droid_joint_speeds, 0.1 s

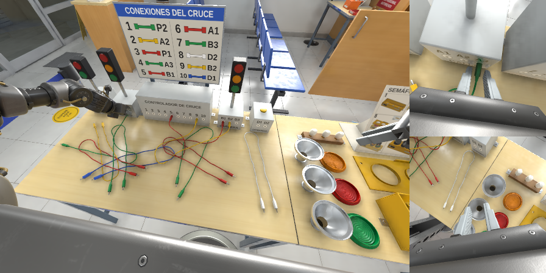R joints 143 71 -124 127 -68 18 -75, 442 -374 298, 30 30 -91, 71 -71 0, 26. L joints 91 58 -120 79 -29 -7 -69, 657 520 60, 57 -1 -82, -1 -100 0, 25. Torso joints 728. Base. Camera 124 12 617, 62 10 -78, 16 -99 0

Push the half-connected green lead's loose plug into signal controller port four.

[0.01, 0.01, 0.00, 0.02, -0.01, 0.00, 0.00, 0.76, 0.08, -0.01, -0.15, 0.03, 0.07, 0.01, 0.06, 0.78, 0.002, 0.000, 0.000, 0.00]
